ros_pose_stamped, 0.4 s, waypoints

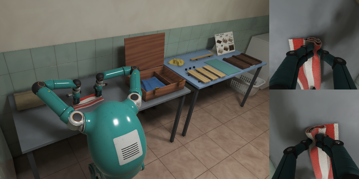R 522 -112 43, 32 0 -95, -95 1 -32, 6, tips 0 -13 146, 12 10 147, -12 10 146. L 503 98 42, 30 0 -96, 96 -1 30, 7, tips 0 16 147, 12 -8 147, -12 -8 148. Base. Camera -911 523 1153, 67 -49 -55, -55 -83 8
right_pose: {position: {x: 0.5217, y: -0.1120, z: 0.0430}, orientation: {x: -0.696, y: 0.700, z: -0.115, w: 0.112}}
right_gripper: {position: 0.0059}
right_thumb: {thumb_x: 0.0000, thumb_y: -0.0128, thumb_z: 0.1464}
right_index: {index_x: 0.0115, index_y: 0.0102, index_z: 0.1466}
right_middle: {middle_x: -0.0115, middle_y: 0.0102, middle_z: 0.1463}
left_pose: {position: {x: 0.5030, y: 0.0983, z: 0.0424}, orientation: {x: 0.702, y: 0.697, z: 0.108, w: 0.104}}
left_gripper: {position: 0.0071}
left_thumb: {thumb_x: 0.0000, thumb_y: 0.0163, thumb_z: 0.1468}
left_index: {index_x: 0.0115, index_y: -0.0080, index_z: 0.1474}
left_middle: {middle_x: -0.0115, middle_y: -0.0079, middle_z: 0.1478}
base: {forward: 0.0000, left: 0.0000, turn_left: 0.000}

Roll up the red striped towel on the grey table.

right_pose: {position: {x: 0.5217, y: -0.1124, z: 0.0440}, orientation: {x: -0.694, y: 0.699, z: -0.125, w: 0.120}}
right_gripper: {position: 0.0000}
right_thumb: {thumb_x: 0.0000, thumb_y: 0.0054, thumb_z: 0.1378}
right_index: {index_x: 0.0115, index_y: -0.0022, index_z: 0.1416}
right_middle: {middle_x: -0.0115, middle_y: -0.0016, middle_z: 0.1420}
left_pose: {position: {x: 0.5029, y: 0.0990, z: 0.0438}, orientation: {x: 0.700, y: 0.695, z: 0.116, w: 0.114}}
left_gripper: {position: 0.0003}
left_thumb: {thumb_x: 0.0000, thumb_y: 0.0079, thumb_z: 0.1439}
left_index: {index_x: 0.0115, index_y: -0.0002, index_z: 0.1447}
left_middle: {middle_x: -0.0115, middle_y: 0.0004, middle_z: 0.1452}
base: {forward: -0.0002, left: 0.0000, turn_left: 0.000}
